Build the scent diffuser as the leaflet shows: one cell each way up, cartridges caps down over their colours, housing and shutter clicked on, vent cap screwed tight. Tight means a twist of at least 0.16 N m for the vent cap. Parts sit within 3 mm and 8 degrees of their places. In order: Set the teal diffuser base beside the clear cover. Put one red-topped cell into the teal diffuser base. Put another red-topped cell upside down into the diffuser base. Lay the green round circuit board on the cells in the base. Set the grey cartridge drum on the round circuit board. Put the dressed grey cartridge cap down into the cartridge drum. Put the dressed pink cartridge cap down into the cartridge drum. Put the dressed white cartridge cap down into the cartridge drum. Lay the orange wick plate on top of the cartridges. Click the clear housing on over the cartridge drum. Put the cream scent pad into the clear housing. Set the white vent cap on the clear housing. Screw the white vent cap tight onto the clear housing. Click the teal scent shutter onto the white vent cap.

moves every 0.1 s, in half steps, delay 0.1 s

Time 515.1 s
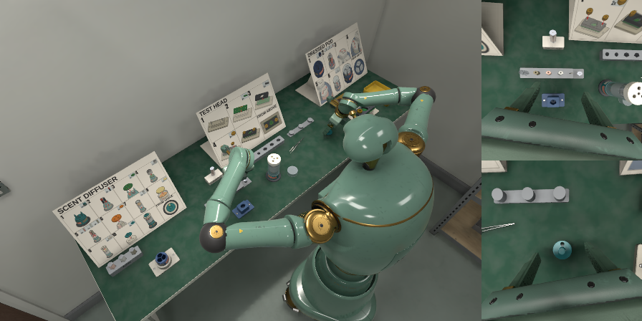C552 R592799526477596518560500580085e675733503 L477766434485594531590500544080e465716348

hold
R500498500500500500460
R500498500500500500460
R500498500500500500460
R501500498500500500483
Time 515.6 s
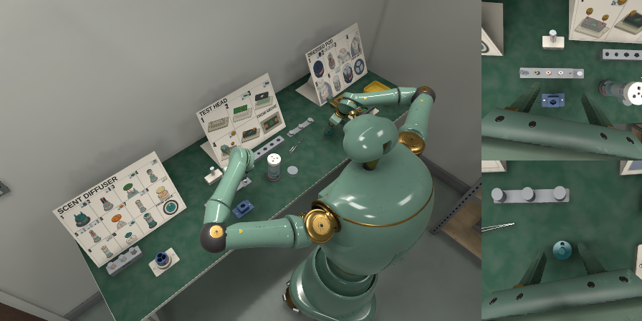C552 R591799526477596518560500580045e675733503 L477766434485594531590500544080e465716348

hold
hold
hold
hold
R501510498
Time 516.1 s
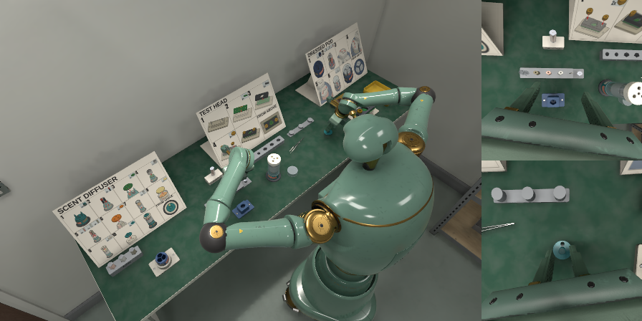C552 R592799526477596518560500580030e675733503 L477766434485594531590500544080e465716348

R501522498
R500524500
R499518502
R500510500
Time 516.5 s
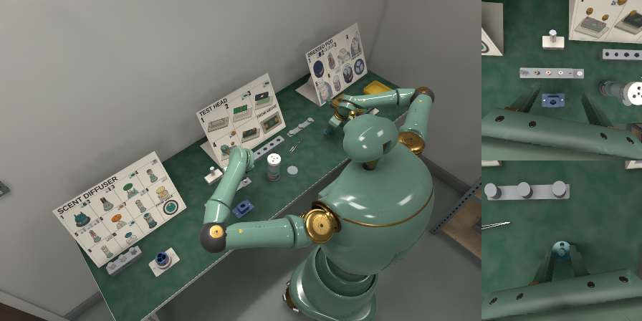C552 R591804526477596518560500580030e674734504 L477766434485594531590500544080e465716348

hold
hold
hold
R500498500500500500477
hold
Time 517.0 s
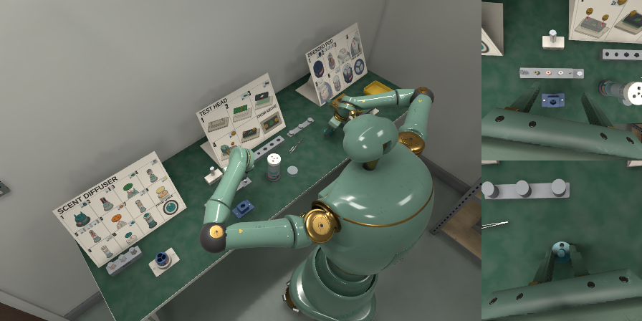C552 R591804526477596518560500580022e674734504 L477766434485594531590500544080e465716348

hold
hold
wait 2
R498482496
R492464490
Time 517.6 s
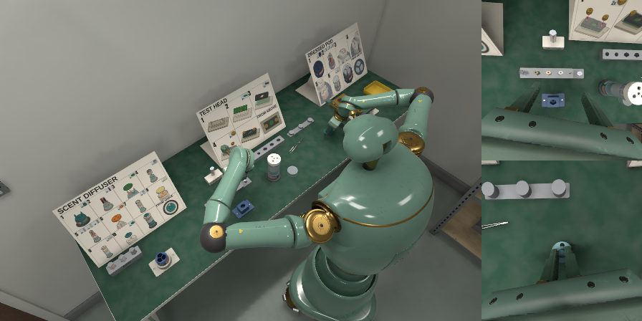C552 R591803526477596518560500580013e674734504 L477766434485594531590500544080e465716348

R474448473
R455438458
R442432448
R439430446e442468524
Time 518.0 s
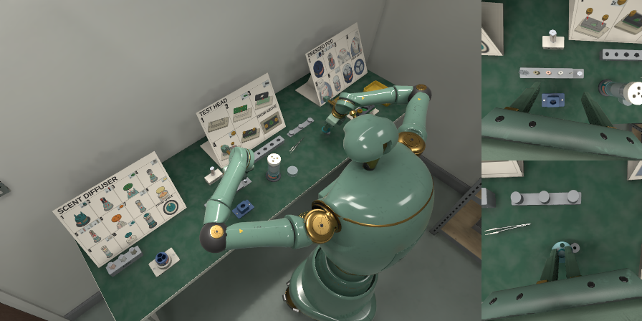C552 R583791518477596518560500580013e668731507 L477766434485594531590500544080e465716348

R439430446e440464523
R440430444e435462520
R438432443e430462517
R435436441499500502500e423462513 L501498498
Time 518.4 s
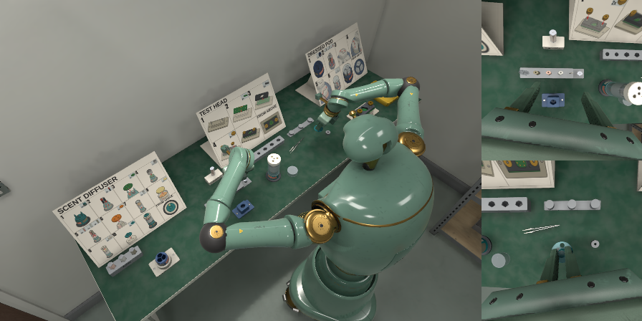C552 R570776507477596518560499580013e654722511 L477766434485594531590500544080e465716348

R431448436e412464509
R426462432
R423476430
R421488429
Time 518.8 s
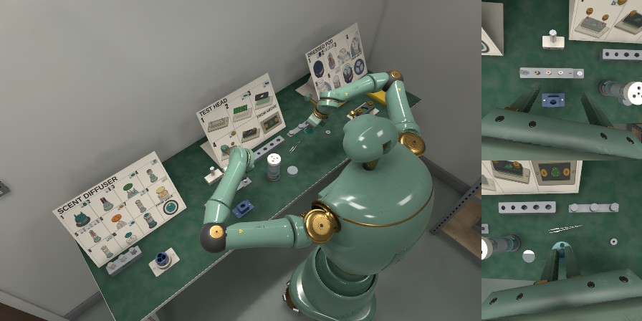C552 R555768493477596518561499580013e634716512 L477766434485594531590500544080e465716348

R420494428
R420498428
R420500428
R421500429
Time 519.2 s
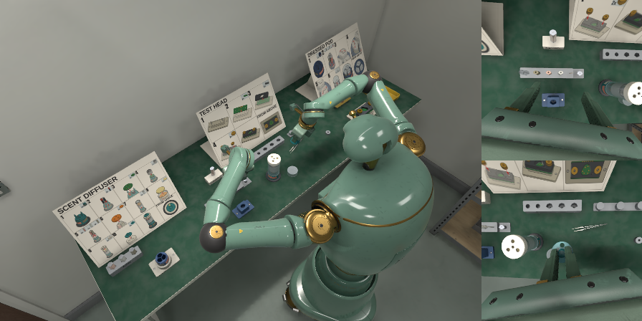C552 R537767478477596518561499580013e611714508 L477766434485594531590500544080e465716348

R425498431
R431500436
R442504448499498502500
R458510461
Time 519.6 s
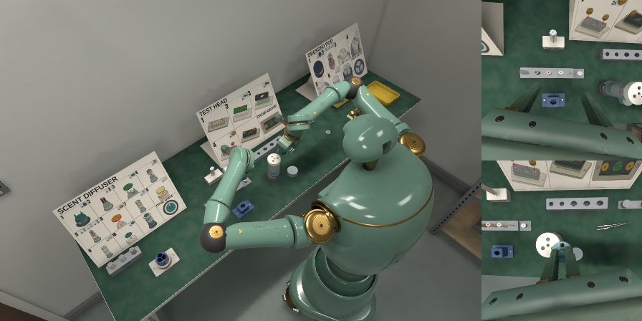C552 R523768464477596518560499580013e594713499 L477766434485594531590500544080e465716348

R477512480499500502500
R492512493
R498508499
hold
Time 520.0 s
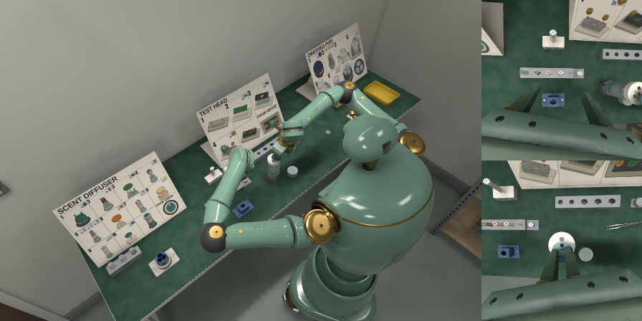C552 R520770462477596518560500580013e590715497 L477766434485594531590500544080e465716348

hold
hold
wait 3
R494504506
R488510512498500499500
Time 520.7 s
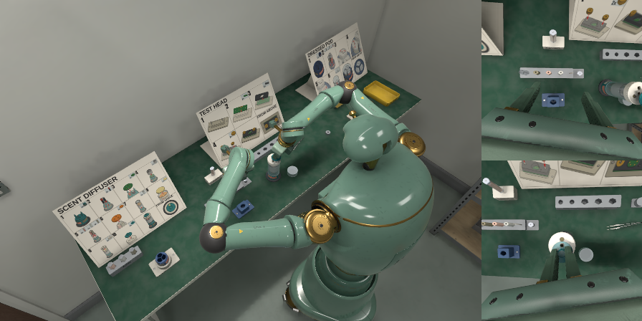C552 R519770462477596518560500580013e590715497 L477766434485594531590500544080e465716348

R490514508
R496516502
R500514500
R500512500
